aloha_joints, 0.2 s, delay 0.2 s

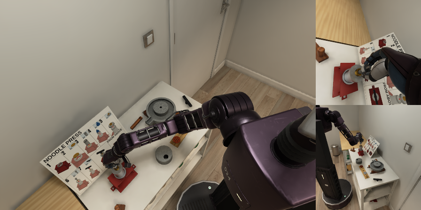R joints 8 29 -7 92 21 -60 16, 493 -291 218, -1 0 -100, 99 -12 -1, 18, tips 11 23 104, 20 53 105, 5 54 105, -9 36 47, -18 35 42. Torso joints 928. Base. Camera 315 73 1097, -11 -59 -80, -96 27 -7
[0.136, 0.513, -0.129, 1.605, 0.358, -1.055, 0.287, 0.23, 0.011, 0.023, 0.104, 0.020, 0.053, 0.105, 0.005, 0.054, 0.105, -0.009, 0.036, 0.047, -0.018, 0.035, 0.042, 0.928, 0.000, 0.000, 0.000]

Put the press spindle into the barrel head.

[0.233, 0.157, 0.009, 1.542, -0.375, -1.397, 0.952, 0.04, 0.014, 0.042, 0.098, 0.018, 0.045, 0.102, 0.005, 0.044, 0.101, -0.009, 0.035, 0.047, -0.018, 0.034, 0.043, 0.928, 0.000, 0.000, 0.000]
